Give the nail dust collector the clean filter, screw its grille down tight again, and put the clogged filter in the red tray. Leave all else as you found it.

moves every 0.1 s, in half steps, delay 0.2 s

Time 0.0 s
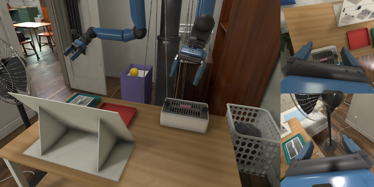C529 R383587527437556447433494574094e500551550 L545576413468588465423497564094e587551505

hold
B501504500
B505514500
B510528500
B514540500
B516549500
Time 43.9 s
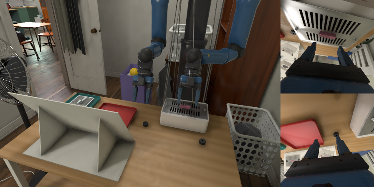C529 R501616440488589456596499472056e534565545 L557613427484582446596500472070e638567496

R491486520486500504500 L500520500
R496492512492500503500 L500510500
R499496506497500502500 L500504500
L500502500
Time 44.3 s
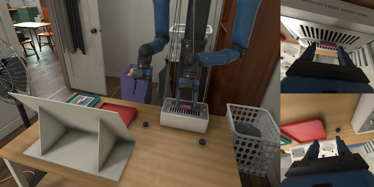C529 R499611446484582444596499472056e539562553 L557619429483581443596500472070e639567497

hold
hold
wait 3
R500502500
hold
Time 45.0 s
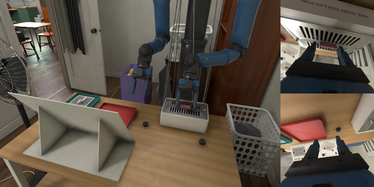C529 R499611447484581444596500472056e539562554 L557619429483581443596500472070e639567497

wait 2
L500500500500500500460
L500500500500500500460
L500500500500500500460
L500498500500500500460
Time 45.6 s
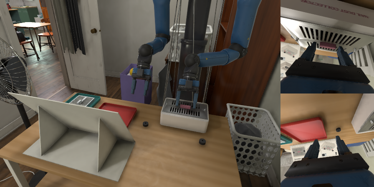C529 R499611447484581444596500472056e539562554 L557619429483581443596500472069e639567497

L500498500500500500460
L500500500500500500490
L500498500500500500490
L500496500500500500490
L500490500
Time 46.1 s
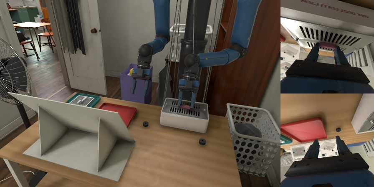C529 R499611447484581444596500472056e539562554 L557619429483581443596500472049e639567497

L500484500
R506500498 L500480500
R518500495 L500474500
R537500491 L505470492
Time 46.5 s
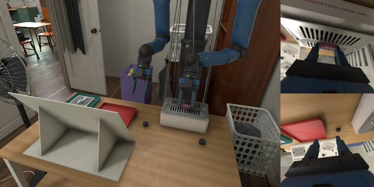C529 R499611447484581444596500472056e539562554 L557617429483581444596500471049e639567497

R556500483 L510470482
R573502477 L518476465
R585504474 L525480446
R590504471 L531484433
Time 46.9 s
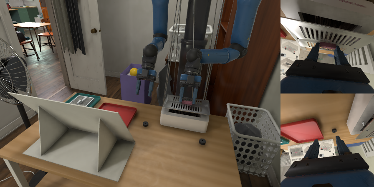C529 R509612444483581444596500472056e531562555 L558611426483581444596500471049e638567497

R592504470 L535486425
R593504471 L538488421
R592502472499502498500 L540488422
R591504472 L540488422
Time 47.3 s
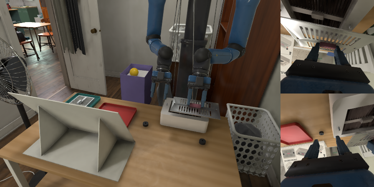C529 R529613438483581444596500472056e520565547 L565608411483581444596501471049e634568497

R589506472 L539488423
R578508476 L536488427
R560514483 L532490435
R540516489 L524492449
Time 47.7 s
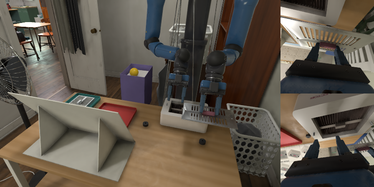C529 R549614432483581443596500470056e521567534 L574605394483581444596501471049e629568491

R520514494 L517492468
R506510498 L509494485
L502498496
hold
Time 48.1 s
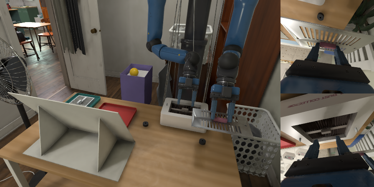C529 R557617429483581444596500471056e523568530 L579604384483581444596500471049e627568486

L500498500
R500500500
R500502500
R500506500
R500510500
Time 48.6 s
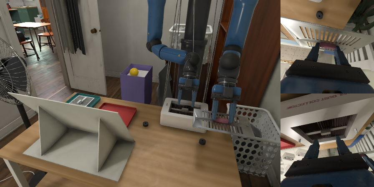C529 R557617429483581444596499471056e523568530 L579604383483581444596500472049e627568486

R501516502
R501518502
R501516502
R500512500
